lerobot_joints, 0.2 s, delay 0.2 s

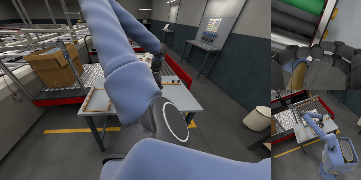R joints -49 147 -92 127 52 14 -110, 118 -780 121, -1 1 -100, -82 -57 0, 17, tips 0 -21 157, 15 18 159, -15 19 159. Torso joints 674. Base. Head -74 37. Camera 78 -92 654, 22 -77 -60, -96 -28 0
{"j1.pos": -49.1, "j2.pos": 147.0, "j3.pos": -91.8, "j4.pos": 126.7, "j5.pos": 52.0, "j6.pos": 14.1, "j7.pos": -110.1, "grip.pos": 11, "thumb_x.pos": 0.0, "thumb_y.pos": -21.4, "thumb_z.pos": 157.0, "index_x.pos": 15.2, "index_y.pos": 18.0, "index_z.pos": 159.1, "middle_x.pos": -15.2, "middle_y.pos": 18.8, "middle_z.pos": 159.2, "t1.pos": 673.8, "forward.pos": 0.0, "left.pos": 0.0, "turn_left.pos": 0.0, "pan.pos": -73.8, "tilt.pos": 36.7}

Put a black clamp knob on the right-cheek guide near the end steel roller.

{"j1.pos": -54.2, "j2.pos": 146.5, "j3.pos": -93.0, "j4.pos": 126.8, "j5.pos": 58.4, "j6.pos": 13.2, "j7.pos": -110.2, "grip.pos": 2, "thumb_x.pos": 0.0, "thumb_y.pos": -6.5, "thumb_z.pos": 148.3, "index_x.pos": 15.2, "index_y.pos": 4.5, "index_z.pos": 152.3, "middle_x.pos": -15.2, "middle_y.pos": 4.4, "middle_z.pos": 152.4, "t1.pos": 673.2, "forward.pos": 0.0, "left.pos": 0.0, "turn_left.pos": 0.0, "pan.pos": -73.8, "tilt.pos": 36.7}
